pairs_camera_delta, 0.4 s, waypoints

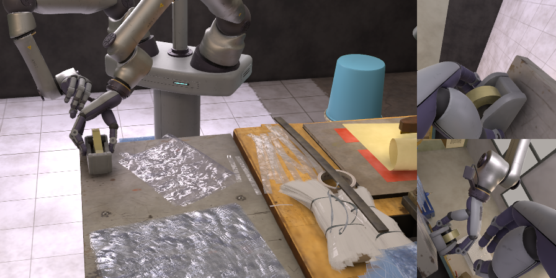R -373 -83 1706, -3 73 -68, 50 -57 -65, 21, tips 17 33 137, 24 70 138, 5 70 138, -11 31 88. L -288 25 1585, 11 99 -10, 98 -9 18, 52, tips 19 -19 137, 26 -88 138, 6 -87 138, -15 -87 134. Camera 804, 2 -88 -47

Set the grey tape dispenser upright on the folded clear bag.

R: position x=+0 y=+1 z=+0 grip=+1 thumb thumb_x=+0 thumb_y=+1 thumb_z=+0 index index_x=+0 index_y=+0 index_z=+0 middle middle_x=+0 middle_y=+0 middle_z=+0 ring ring_x=+0 ring_y=+0 ring_z=+0 | L: position x=+31 y=-30 z=-27 rotation rx=+0.0 ry=-0.2 rz=+0.4 grip=-15 thumb thumb_x=+0 thumb_y=-32 thumb_z=-9 index index_x=-2 index_y=+20 index_z=-3 middle middle_x=+0 middle_y=+11 middle_z=-2 ring ring_x=+0 ring_y=+4 ring_z=-1
